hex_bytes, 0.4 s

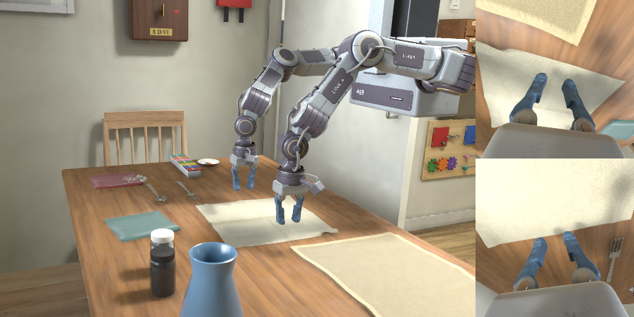R 31 407 1281, 0 100 0, -92 0 -40, 25. L 136 408 1038, 0 100 0, -92 0 -40, 25. Base. Camera 463, 1 25 97, 100 -3 0

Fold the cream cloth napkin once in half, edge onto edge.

8057CD8AA800800860A587F88258A980180184BA7B800800800
